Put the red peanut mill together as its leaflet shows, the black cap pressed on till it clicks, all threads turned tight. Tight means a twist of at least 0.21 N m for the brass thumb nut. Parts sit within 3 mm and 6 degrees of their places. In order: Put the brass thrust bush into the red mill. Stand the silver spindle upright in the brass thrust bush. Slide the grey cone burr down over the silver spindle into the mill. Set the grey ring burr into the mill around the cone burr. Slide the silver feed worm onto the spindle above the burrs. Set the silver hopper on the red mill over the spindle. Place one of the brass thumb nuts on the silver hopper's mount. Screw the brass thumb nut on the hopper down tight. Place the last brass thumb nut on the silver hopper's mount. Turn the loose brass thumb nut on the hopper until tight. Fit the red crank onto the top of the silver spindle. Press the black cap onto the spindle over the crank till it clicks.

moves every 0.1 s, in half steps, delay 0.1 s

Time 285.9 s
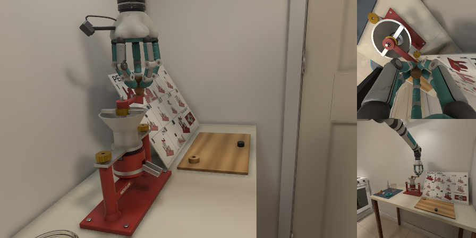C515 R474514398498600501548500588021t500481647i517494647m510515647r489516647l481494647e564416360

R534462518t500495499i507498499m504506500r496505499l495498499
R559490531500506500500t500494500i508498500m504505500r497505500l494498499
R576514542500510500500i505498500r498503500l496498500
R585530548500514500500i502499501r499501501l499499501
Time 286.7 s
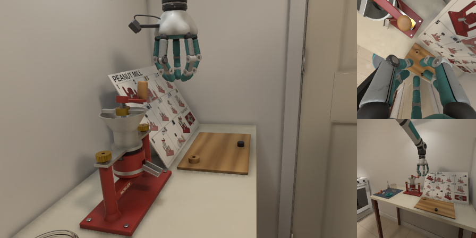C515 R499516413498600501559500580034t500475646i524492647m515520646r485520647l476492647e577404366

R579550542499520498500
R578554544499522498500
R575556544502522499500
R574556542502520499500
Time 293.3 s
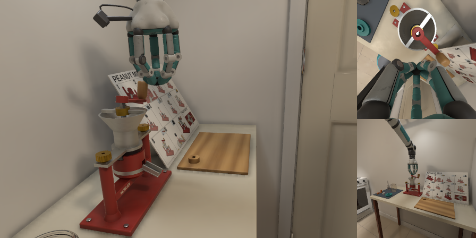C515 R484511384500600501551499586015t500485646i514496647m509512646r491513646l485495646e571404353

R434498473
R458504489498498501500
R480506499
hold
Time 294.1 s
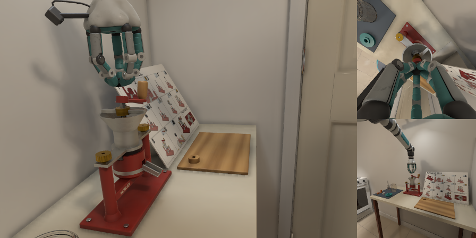C515 R468511378500600500547500588015t500485646i514496647m509512646r491513646l485495646e561416352

hold
R501498502
hold
Ri465511470m479472472r522470471
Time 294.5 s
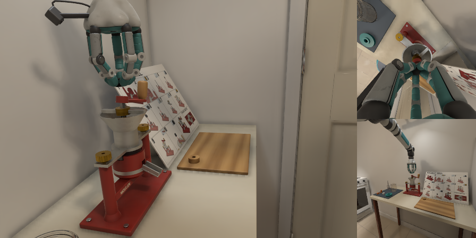C515 R468511378500600500547500588015t500485646i514496647m509513646r489512646l485495646e561416352

hold
hold
R503512500
R503524500
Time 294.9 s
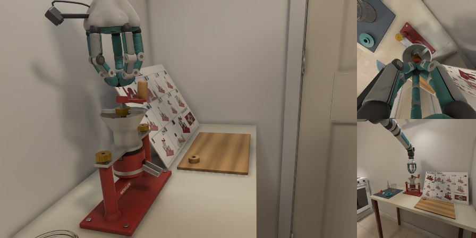C515 R468511378500600500547500588015t500485646i514496647m509513646r489512646l485495646e561416352

R501524502
R501516502
R503512500
R504512499
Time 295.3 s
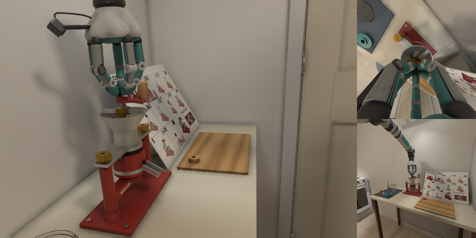C515 R468516378500600500547500588015t500485646i514496647m509513646r489512646l485495646e560418352

R503514500t500523484m478473472r523471471l534514470
R503518500
R503522500
R503528500
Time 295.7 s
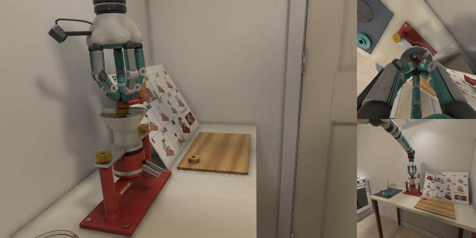C515 R468519378500600500547500588015t500485645i514496646m509513646r490513646l485495646e559419352

R503536500t500524483m480471472l534511472
R504542499
R504534499
R504526499
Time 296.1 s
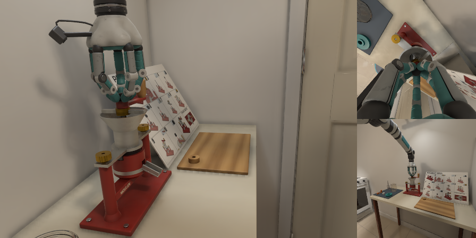C515 R468519378499600501547500588014t500485645i514496646m509513646r491514646l485495646e559419352

R504510499
R504496499
R503494500
hold
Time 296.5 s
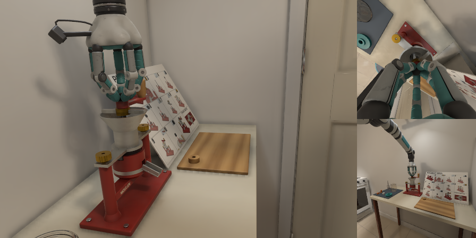C515 R468519378500600500547500588015t500485645i514496646m509512646r491514646l485495646e559419352

hold
R504494499t500513492i480506487m489484488r512483488l519507488
Rt500501500i499500500m500499500r500499500l501500500
R503494500t500499500i500500499m500501500r500501500l499500500
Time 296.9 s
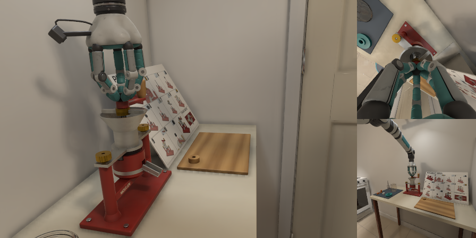C515 R468519378500600500547500588015t500485645i514496646m509513646r491514647l485495646e559418352

R502490499i500500499
R503478500t500500499i500500499m500500499r500500499l500500499
R503462500t500500499r500500499l500500499
R503442500t500495499i504499499m502503499r497503499l496499499
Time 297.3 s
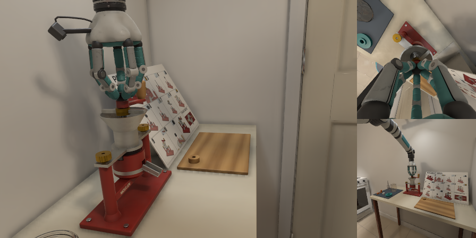C515 R468517378500600500547500588019t500483646i516495647m510515647r490516647l483494647e560418352

R502430499t500491501i509497500m505507500r495506500l492497500
R502424499t500488501i512496500m507509500r493509500l489497500
R503428500t500488501i512496501m508510501r493509500l489496501
R503442500
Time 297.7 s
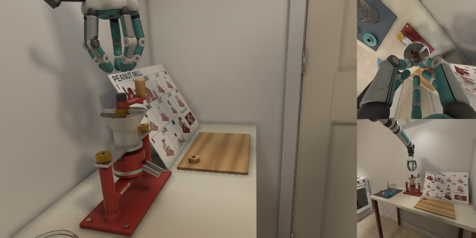C515 R468502378500600500547500588033t500475646i523493646m514520646r486520646l477492646e563413351

R503462500
R502482499i502499500
R502494499l499500500
R503498500
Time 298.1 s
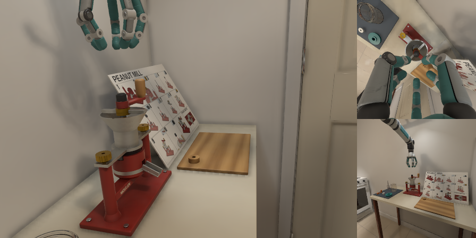C515 R468493378500600500547500588049t500467646i531490647m519526646r481526646l469490647e564411351

hold
hold
hold
hold
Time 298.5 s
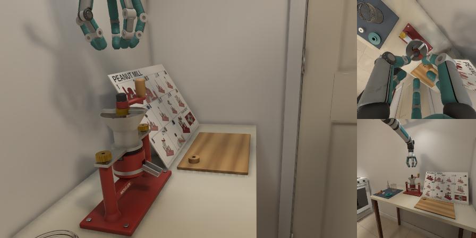C515 R468493378500600500547500588050t500467646i531490647m519527647r481527646l469490647e564411351

hold
hold
hold
hold
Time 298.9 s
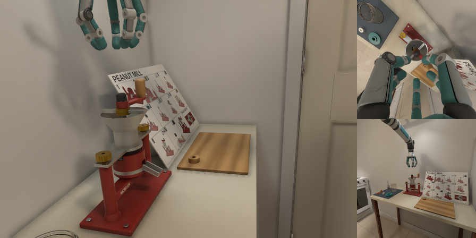C515 R468493378500600500547500588050t500467646i531490647m519527647r481527646l469490647e564411351

done
